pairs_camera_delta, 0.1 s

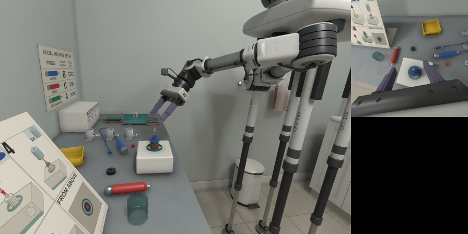R -63 -9 634, -61 78 -17, -54 -25 80, 70. Base. Camera 367, 5 -96 -26

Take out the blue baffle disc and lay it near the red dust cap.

position x=-1 y=+10 z=+10 rotation rx=+0.1 ry=+0.1 rz=-0.1 | base forward=+0 left=+0 turn_left=+0.0
